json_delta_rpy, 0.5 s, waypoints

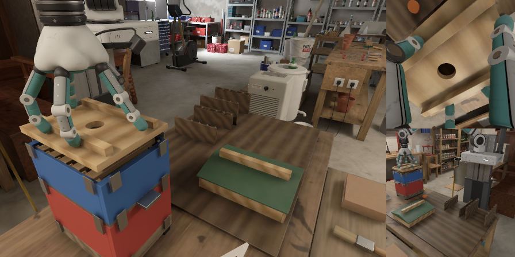R 490 -489 293, 1 0 -100, -10 -100 0, 117, tips 0 -73 147, 97 -32 142, 38 50 147, -38 50 147, -89 -29 145. Base. Camera 814 -729 467, -40 79 -47, 89 45 1

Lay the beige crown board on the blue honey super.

{"arm": {"position": {"x": 0.1, "y": 0.1, "z": -15.8}, "grip": 0.64, "thumb": {"thumb_x": 0.0, "thumb_y": 34.6, "thumb_z": -3.0}, "index": {"index_x": 2.6, "index_y": -1.2, "index_z": -1.6}, "middle": {"middle_x": 0.0, "middle_y": -24.0, "middle_z": -3.0}, "ring": {"ring_x": 0.0, "ring_y": -25.0, "ring_z": -3.0}, "little": {"little_x": -0.2, "little_y": -0.3, "little_z": 0.4}}, "base": {"forward": -0.1, "left": 0.2, "turn_left": 0.0}}
